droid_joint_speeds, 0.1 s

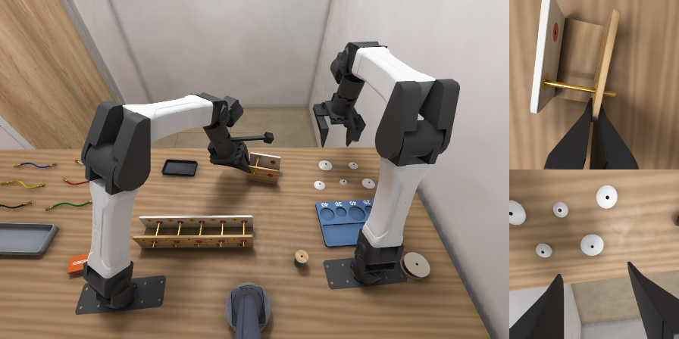R joints 0 24 75 80 87 -1, 396 -295 123, 1 4 -100, 0 100 4, 75. L joints 36 33 81 60 76 109, 374 -30 52, -7 -25 -96, -95 30 -1, 5. Camera -85 -7 639, 61 -5 -79, -9 -100 0

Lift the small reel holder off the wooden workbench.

[0.00, -0.06, 0.06, -0.02, -0.11, -0.01, 0.09, 0.00, 0.00, -0.05, 0.18, 0.00, 0.00, 1.00]
